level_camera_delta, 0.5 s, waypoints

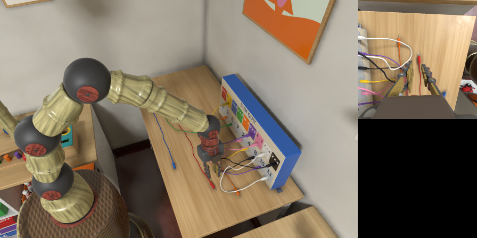R 90 894 533, 9 100 -5, -90 6 -43, 24. Camera 989, -4 72 69, 100 6 0

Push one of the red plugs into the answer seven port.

R499526488499500500500
